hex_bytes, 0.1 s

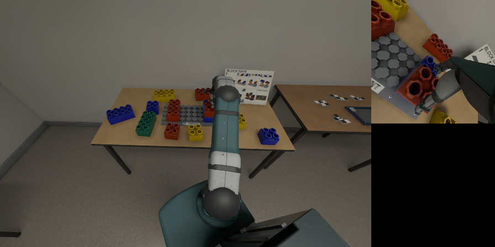R 201 681 805, 5 98 -21, 4 21 98, 96, tips 15 -13 123, 21 106 124, 4 106 125. Base. Camera 856, 0 75 66, 100 0 0

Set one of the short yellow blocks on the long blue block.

87B7367CD7FD7FA7F3000800800800800800800800800800800800800
